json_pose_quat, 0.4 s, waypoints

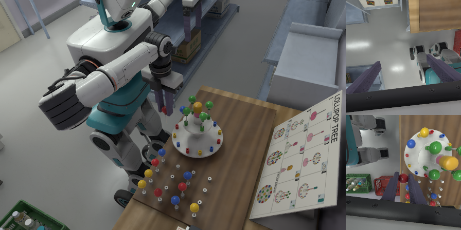R 314 -157 204, 0 -1 -100, 98 -19 0, 26. L 250 299 259, 0 0 -100, 0 -100 0, 128. Base. Camera 612 -690 823, -31 61 -73, 92 40 -6
{"right": {"position": [0.314, -0.157, 0.204], "rotation": [0.003, 0.773, 0.635, -0.001], "gripper": 0.026}, "left": {"position": [0.250, 0.299, 0.259], "rotation": [0.000, -1.000, 0.000, 0.000], "gripper": 0.128}, "base": [0.000, 0.000, 0.000]}

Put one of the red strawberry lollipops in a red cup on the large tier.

{"right": {"position": [0.332, -0.111, 0.174], "rotation": [0.002, 0.732, 0.681, -0.001], "gripper": 0.021}}
